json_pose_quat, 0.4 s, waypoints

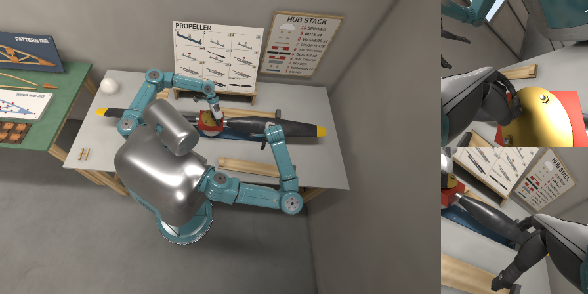R 451 -289 293, 0 0 -100, 97 26 0, 96, tips 15 -22 118, 21 115 118, 4 117 120. L 455 13 170, 0 0 -100, 37 93 0, 1, tips 18 -35 106, 20 -57 107, 7 -45 62. Base. Camera -155 -367 1199, 42 23 -88, 55 -83 4
{"right": {"position": [0.451, -0.289, 0.293], "rotation": [0.000, -0.609, -0.793, -0.001], "gripper": 0.096, "thumb": [0.015, -0.022, 0.118], "index": [0.021, 0.115, 0.118], "middle": [0.004, 0.117, 0.120]}, "left": {"position": [0.455, 0.013, 0.170], "rotation": [0.002, 0.188, 0.982, 0.002], "gripper": 0.001, "thumb": [0.018, -0.035, 0.106], "index": [0.020, -0.057, 0.107], "middle": [0.007, -0.045, 0.062]}, "base": [0.000, 0.000, 0.000]}

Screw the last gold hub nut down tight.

{"right": {"rotation": [-0.002, -0.609, -0.794, -0.003], "thumb": [0.015, -0.023, 0.118], "middle": [0.004, 0.117, 0.119]}, "left": {"position": [0.452, 0.011, 0.170], "rotation": [0.003, 0.606, 0.796, 0.001], "gripper": 0.000, "thumb": [0.019, -0.042, 0.102], "index": [0.020, -0.050, 0.103]}}
